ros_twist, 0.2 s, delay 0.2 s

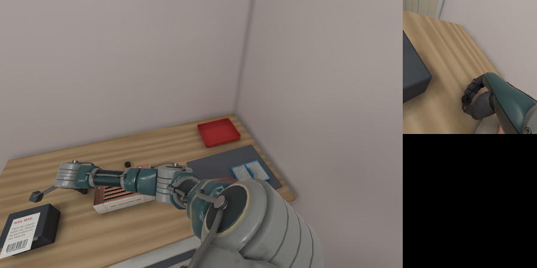R 682 -220 18, 0 -1 -100, 93 -37 0, 18, tips 16 29 125, 24 63 126, 6 62 125, -10 43 56, -22 42 51. Base. Head -64 44. Camera 90 -78 693, 31 -65 -69, -90 -43 0

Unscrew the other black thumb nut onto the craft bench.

twist: {linear: {x: -0.001, y: -0.001, z: 0.003}, angular: {x: 0.00, y: 0.00, z: 0.00}}
gripper: {position: 0.018}
thumb: {thumb_x: -0.012, thumb_y: -0.053, thumb_z: 0.013}
index: {index_x: 0.005, index_y: 0.035, index_z: 0.010}
middle: {middle_x: 0.000, middle_y: 0.022, middle_z: 0.007}
ring: {ring_x: 0.000, ring_y: 0.000, ring_z: 0.000}
little: {little_x: 0.000, little_y: 0.000, little_z: 0.000}
cmd_vel: {linear: {x: 0.000, y: 0.000}, angular: {z: 0.00}}
head: {pan: 0.00, tilt: 0.00}
